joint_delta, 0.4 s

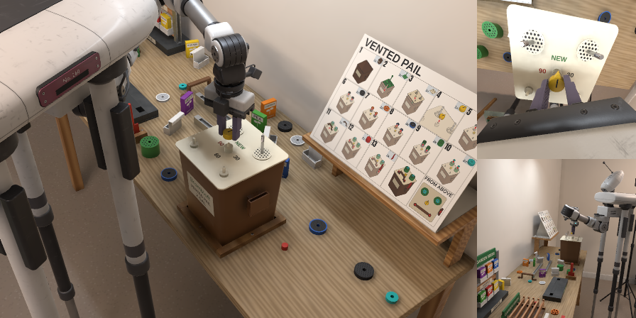R joints -17 109 75 139 67 85 59, 400 -253 298, 0 0 -100, -5 -100 0, 29. Torso joints 673. Base. Camera -512 -776 1117, 67 36 -65, 49 -87 1

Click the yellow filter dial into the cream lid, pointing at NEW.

R500498506503507496499471 B500500500
